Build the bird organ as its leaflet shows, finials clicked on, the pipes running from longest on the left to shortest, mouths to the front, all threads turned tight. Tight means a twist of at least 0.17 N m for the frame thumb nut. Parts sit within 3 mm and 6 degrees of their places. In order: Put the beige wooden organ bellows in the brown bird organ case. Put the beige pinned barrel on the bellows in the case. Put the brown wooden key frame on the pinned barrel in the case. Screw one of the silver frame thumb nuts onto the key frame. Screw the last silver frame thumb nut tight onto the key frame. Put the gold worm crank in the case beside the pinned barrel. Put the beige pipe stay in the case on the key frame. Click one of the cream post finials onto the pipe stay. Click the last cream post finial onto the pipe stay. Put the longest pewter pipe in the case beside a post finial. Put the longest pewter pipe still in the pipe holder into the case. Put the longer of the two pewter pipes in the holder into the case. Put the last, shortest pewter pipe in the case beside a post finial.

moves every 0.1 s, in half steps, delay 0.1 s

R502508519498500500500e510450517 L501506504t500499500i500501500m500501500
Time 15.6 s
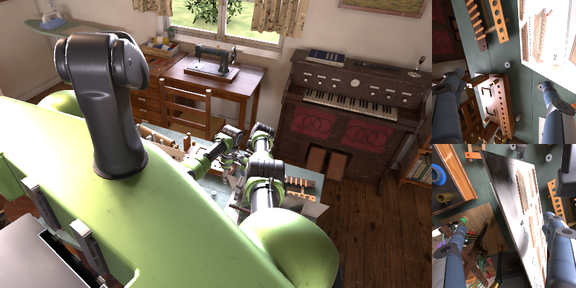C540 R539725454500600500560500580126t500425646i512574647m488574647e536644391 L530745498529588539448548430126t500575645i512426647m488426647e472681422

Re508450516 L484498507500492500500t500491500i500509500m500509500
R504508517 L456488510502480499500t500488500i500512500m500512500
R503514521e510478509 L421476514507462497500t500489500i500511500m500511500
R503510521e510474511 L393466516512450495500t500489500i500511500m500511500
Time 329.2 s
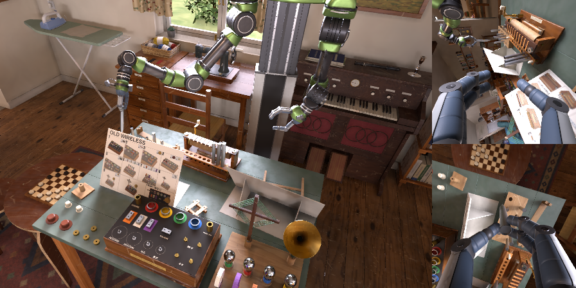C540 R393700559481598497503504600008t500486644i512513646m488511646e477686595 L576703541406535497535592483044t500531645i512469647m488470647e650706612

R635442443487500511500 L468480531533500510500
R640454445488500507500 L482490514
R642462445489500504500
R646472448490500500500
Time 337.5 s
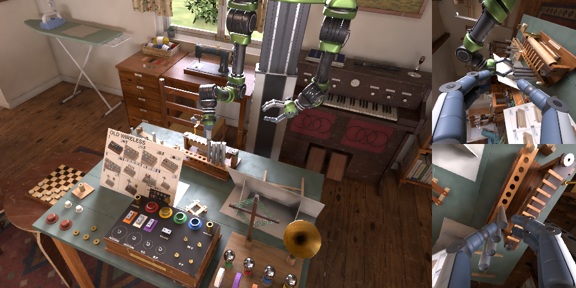C540 R497727535498600505492495600024t500479645i512520646m488520646e535708614 L569697548404527505527596504044t500531645i512469647m488470647e649707608

R382458538500504498500
R369472543500504500500
R364484544500506500500
R364494544500506500500
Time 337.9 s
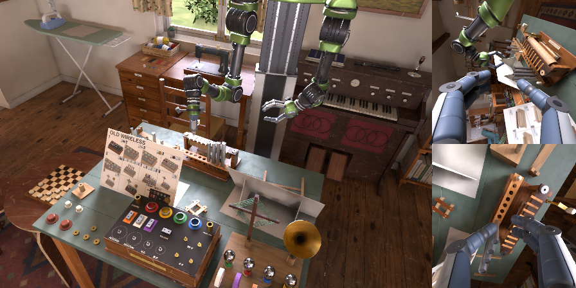C540 R478719542499600505494495600024t500479645i512520646m488520646e528707607 L568697548404527505527596504044t500531645i512469647m488470647e649707608

R364502546500506500500
R364510546
R364516544501506502500
R364524544
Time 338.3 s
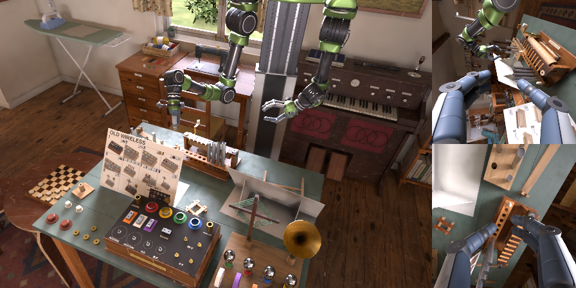C540 R454720550500600504497496600024t500479645i512520646m488520646e518706602 L568697548404527505527596504044t500531645i512469647m488470647e649707608

R369534543500506500500
R373546542500506500500
R391556536
R415568527500504502500
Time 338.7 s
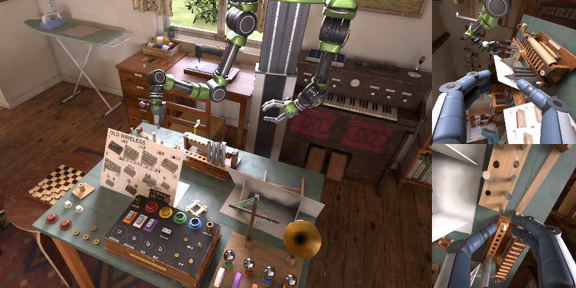C540 R432725558501600505501495600024t500479645i512520646m488520646e506702600 L568697548404527505527596504044t500531645i512469647m488470647e649707608

R447566516500504502500
R474558506
R490538500
R499522498
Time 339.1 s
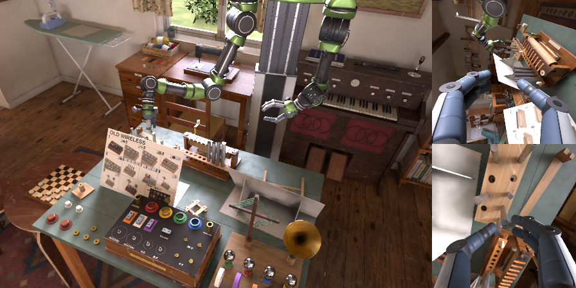C540 R423736561500600504503496600024t500479645i512520646m488520646e501701601 L568697548404527505527596504044t500531645i512469647m488470647e649707608

hold
hold
hold
hold
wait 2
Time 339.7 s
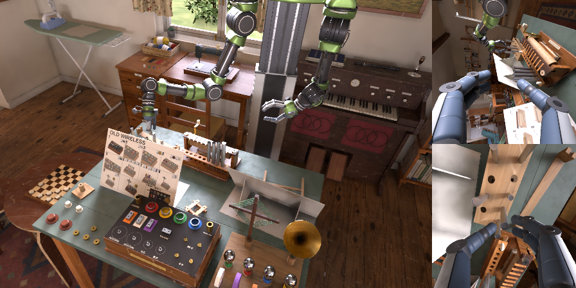C540 R423737561500600504503496600024t500479645i512520646m488520646e501701601 L568697548404527505527596504044t500531645i512469647m488470647e649707608

hold
hold
R501500496
hold
hold
R499502498
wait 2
R507512497
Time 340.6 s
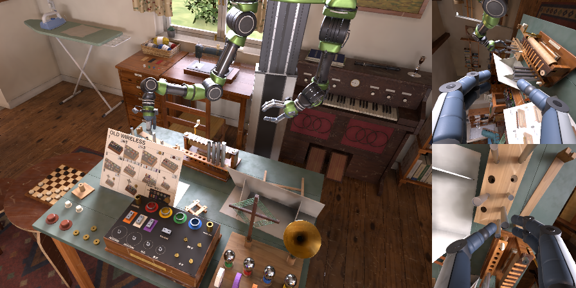C540 R423737561500600504503496600024t500479645i512520646m488520646e501701601 L568697548404527505527596504044t500531645i512469647m488470647e649707608

R513524497
R513534497
R507536496
R501532496
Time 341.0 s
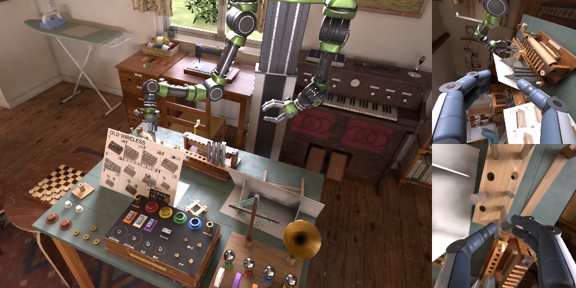C540 R424740561500600504503496600024t500479645i512520646m488520646e503702601 L568697548404527505527596504044t500531645i512469647m488470647e649707608

R499526496
R499518498
hold
hold
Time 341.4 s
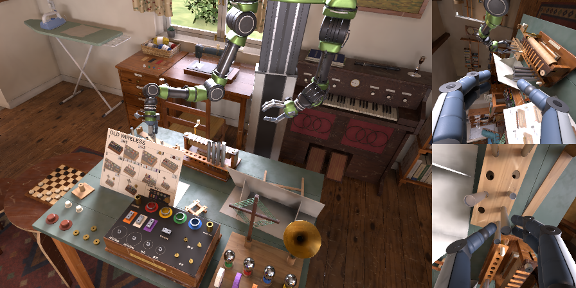C540 R424744561500600504503496600024t500479645i512520646m488520646e504702602 L568697548404527505527596504044t500531645i512469647m488470647e649707608

hold
Rt500504500i500497500m500496500
Rt500505500i500496500
Ri500496500m500496500
Rt500505500i500496500m500495500
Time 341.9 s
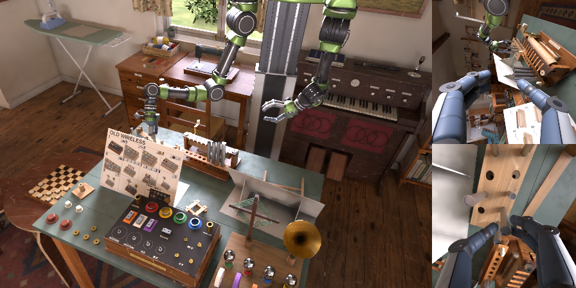C540 R424744561500600504503496600018t500482645i512518646m488517646e504702602 L568697548404527505527596504044t500531645i512469647m488470647e649707608

Rt500505500i500496500
Rt500505500i500496500m500495500
Rt500499500i500496500m500499500
Rt500499500i500496500m500500499
